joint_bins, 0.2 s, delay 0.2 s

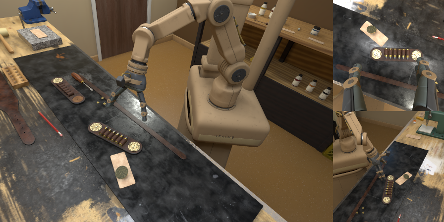R joints 74 25 95 12 54 6, 233 -351 136, 38 -18 -91, -37 -93 3, 106, tips 0 -64 122, 10 63 123, -10 62 124. Torso joints 506. Camera 714 -256 583, -74 5 -67, -3 99 11

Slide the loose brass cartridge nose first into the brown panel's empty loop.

done
